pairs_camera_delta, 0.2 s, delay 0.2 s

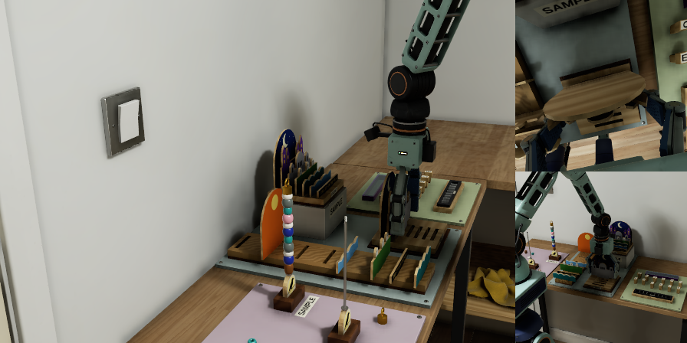R 299 95 1300, 3 95 32, 42 -30 85, 119. Camera 561, -3 -95 -32

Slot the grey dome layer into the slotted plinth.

position x=+0 y=+7 z=+2 grip=-9
